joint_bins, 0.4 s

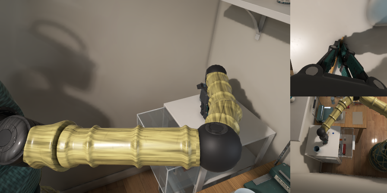R joints 124 76 48 91 98 78 -28, 690 -660 900, 3 2 -100, 62 -78 0, 8. Torso joints 597. Camera -159 -700 1605, 73 32 -60, 40 -92 0

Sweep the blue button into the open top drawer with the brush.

136 147 135 140 133 118 123 0 128
